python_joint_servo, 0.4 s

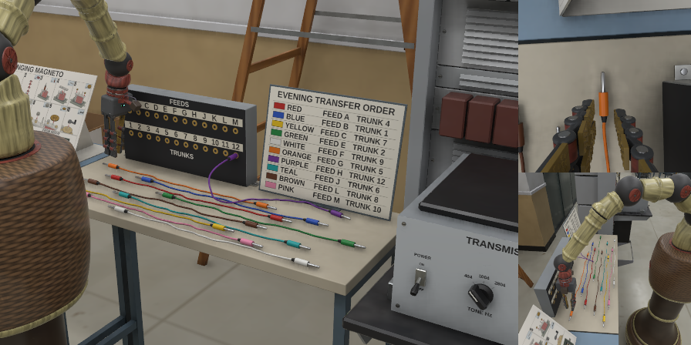R joints -30 54 25 61 12 39 -77, 632 397 68, -5 13 -99, 99 14 -3, 22. Torso joints 424. Base. Camera -649 -1320 803, 70 61 -36, 65 -76 -1
arm.servo_j([-0.530, 0.949, 0.428, 1.067, 0.216, 0.683, -1.351])
arm.gripper.move(0.022)
torso.move(0.424)
base.move(0.000, 0.000, 0.000)

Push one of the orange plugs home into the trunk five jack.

arm.servo_j([-0.524, 1.019, 0.435, 1.024, 0.239, 0.655, -1.368])
